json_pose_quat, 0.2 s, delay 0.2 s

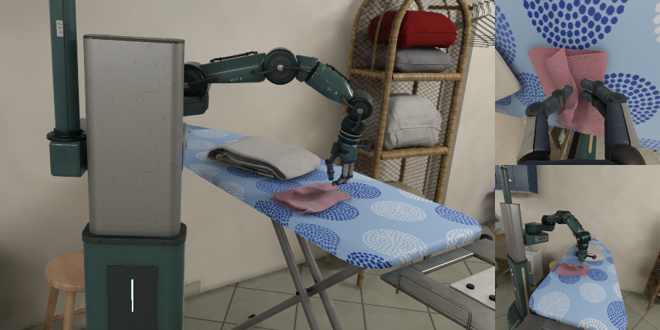R 151 -515 956, 22 13 -97, -84 -49 -26, 10, tips 0 -13 121, 10 11 122, -10 11 122. Camera -1167 -163 1385, 95 -8 -29, -6 -100 6
{"arm": {"position": [0.151, -0.515, 0.956], "rotation": [0.113, -0.860, 0.494, -0.063], "gripper": 0.010, "thumb": [0.000, -0.013, 0.121], "index": [0.010, 0.011, 0.122], "middle": [-0.010, 0.011, 0.122]}}

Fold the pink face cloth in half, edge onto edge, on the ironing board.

{"arm": {"position": [0.149, -0.517, 0.935], "rotation": [0.111, -0.860, 0.494, -0.063], "gripper": 0.014, "thumb": [0.000, -0.015, 0.123], "index": [0.010, 0.014, 0.123], "middle": [-0.010, 0.014, 0.123]}}
